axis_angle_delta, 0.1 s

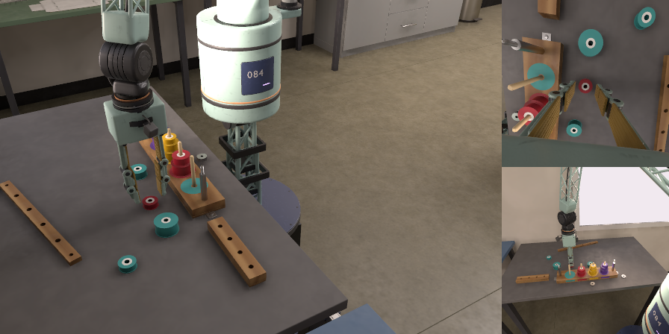R 496 -508 853, 0 1 -100, 2 -100 -1, 54. Base. Camera 1492 -730 1574, -74 38 -56, 46 89 -1

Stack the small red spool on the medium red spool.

position: 0.0 0.1 -0.1; rotation: -0.82 -0.57 -0.02 0.6
base: 0.0 0.0 0.0
